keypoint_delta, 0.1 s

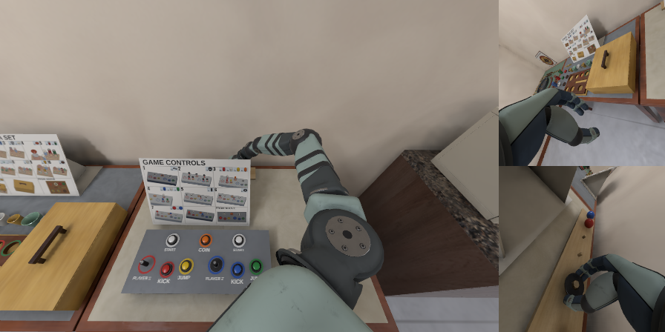R -82 692 563, 0 100 0, -95 0 32, 36, tips 13 14 104, 20 63 106, 5 62 105, -8 35 49. L -536 405 -174, 0 100 0, 79 0 -62, 34, tips 13 -16 105, 20 -62 105, 5 -62 106, -8 -34 55. Base. Head -42 49. Camera 1519, 0 76 65, 100 0 0

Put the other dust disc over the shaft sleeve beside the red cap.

R499497500487500505515499496t501507499i500496500m500497499r500500501 L500500500496500503504500498t500500500i501501500m500500500r500500500 B500500500
